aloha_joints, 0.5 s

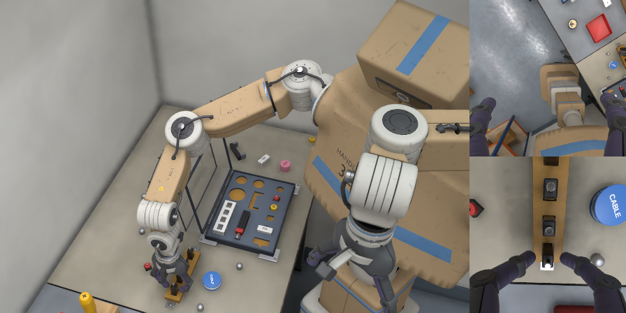R joints 70 32 -102 65 -63 -6 2, 422 -328 46, 0 0 -100, -51 86 0, 30, tips 0 -23 146, 0 23 147. L joints 160 -8 -146 71 -62 84 -118, 378 143 581, 2 0 -100, 0 -100 0, 126, tips 0 75 146, 0 -74 147. Torso joints 627. Base. Camera 766 337 1275, -46 -53 -71, -75 66 -1
[2.798, -0.138, -2.548, 1.235, -1.084, 1.467, -2.053, 1.00, 0.000, 0.075, 0.146, 0.000, -0.074, 0.147, 1.229, 0.565, -1.777, 1.135, -1.093, -0.106, 0.042, 0.24, 0.000, -0.023, 0.146, 0.000, 0.023, 0.147, 0.627, 0.000, 0.000, 0.000]

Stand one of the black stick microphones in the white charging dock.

[2.797, -0.138, -2.548, 1.235, -1.084, 1.467, -2.053, 1.00, 0.000, 0.075, 0.146, 0.000, -0.074, 0.147, 1.229, 0.565, -1.777, 1.136, -1.093, -0.106, 0.043, 0.09, 0.000, -0.014, 0.146, 0.000, 0.013, 0.147, 0.627, 0.000, 0.000, 0.000]
